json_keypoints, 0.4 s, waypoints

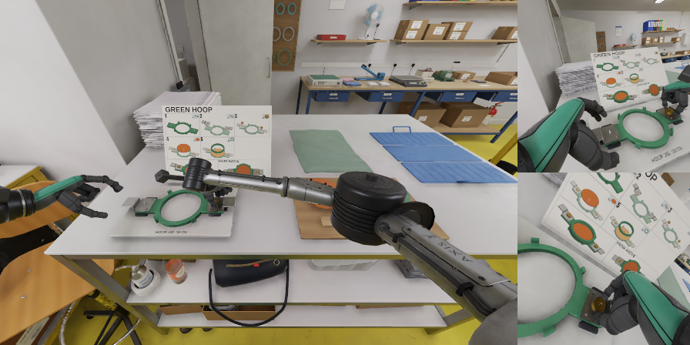R 507 139 45, 0 0 -100, 100 -10 0, 10, tips 12 29 124, 15 63 125, 7 45 69, -10 41 62, -21 40 56. L 436 410 123, 22 -57 -79, -97 0 -26, 66, tips 15 -6 124, 24 -87 125, 6 -87 126, -10 -41 66, -21 -39 60. Base. Head 0 38. Camera 88 -2 496, 78 0 -62, 0 -100 0
{"right": {"points": [507.2, 138.6, 165.3, 491.9, 140.1, 45.4, 521.5, 137.2, 45.2], "thumb": [12.4, 29.2, 124.1], "index": [15.2, 63.4, 124.8], "middle": [6.5, 44.5, 69.4], "ring": [-9.7, 41.5, 62.3], "little": [-21.4, 40.4, 56.1]}, "left": {"points": [410.4, 478.9, 218.0, 395.0, 410.3, 111.7, 477.9, 410.6, 134.1], "thumb": [15.1, -6.3, 124.4], "index": [24.2, -87.2, 125.3], "middle": [6.5, -87.1, 125.7], "ring": [-10.1, -40.5, 66.0], "little": [-21.5, -38.8, 59.7]}, "base": [0.0, 0.0, 0.000], "head": [-0.001, 0.664]}

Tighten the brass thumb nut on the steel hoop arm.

{"right": {"points": [506.5, 142.2, 166.0, 487.1, 144.4, 46.1, 524.9, 140.7, 45.9], "thumb": [7.7, 24.8, 124.1], "index": [22.8, 68.5, 124.9], "middle": [6.5, 44.5, 68.6], "ring": [-9.8, 41.5, 61.9], "little": [-20.8, 40.5, 55.2]}, "left": {"points": [410.4, 480.1, 217.4, 394.9, 411.4, 111.2, 477.9, 411.7, 133.7], "thumb": [15.2, -5.8, 124.4], "index": [24.2, -87.9, 125.3], "middle": [6.5, -86.9, 125.7], "ring": [-10.1, -40.5, 65.4], "little": [-21.2, -38.7, 59.7]}, "base": [0.1, 0.1, 0.000]}
